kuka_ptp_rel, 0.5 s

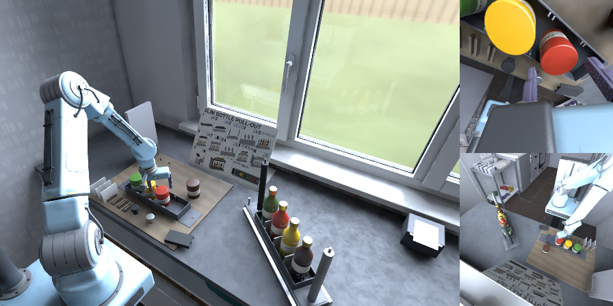R joints -49 43 -34 123 42 34 -78, 446 165 113, 0 0 -100, 71 -70 0, 69. Torso joints 587. Base. Camera -80 -539 886, 69 43 -58, 54 -84 1

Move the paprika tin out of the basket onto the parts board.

PTP_REL {A1 3.82, A2 2.97, A3 4.38, A4 -0.38, A5 4.87, A6 -4.21, A7 -2.79}
